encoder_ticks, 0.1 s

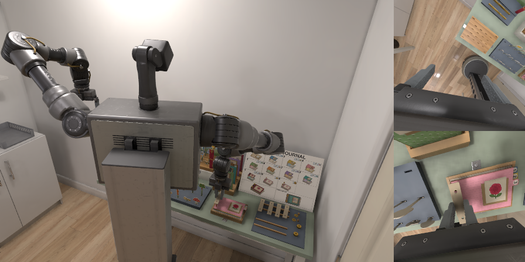R joints 56 44 -99 115 -69 -35 -5, 336 -277 877, 0 0 -100, -33 -94 0, 21. L joints -24 133 24 117 -65 31 142, 425 436 1292, 0 0 -100, 0 -100 0, 110. Torso joints 917. Base. Camera -719 -216 1797, 89 6 -45, 8 -100 3
2689,2552,919,3357,1268,1646,1993,21,1779,3559,2322,3377,1309,2400,3662,110,917,0,0,2048

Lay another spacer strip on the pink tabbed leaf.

2686,2549,918,3353,1271,1644,1991,15,1779,3559,2322,3377,1309,2400,3662,110,917,0,0,2048
